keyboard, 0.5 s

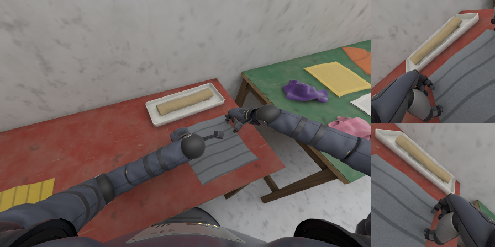R 217 584 405, -1 100 1, -42 -1 91, 25, tips 15 19 125, 15 74 126, 6 43 74, -10 40 66, -22 39 60. L -3 585 307, -1 100 2, 35 2 -94, 25, tips 15 -19 125, 15 -74 125, 6 -43 74, -10 -40 66, -21 -39 60. Base. Head 0 54. Camera 1407, 0 81 58, 100 0 0

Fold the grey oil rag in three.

R> a1 f5 L> a2 f6 s1
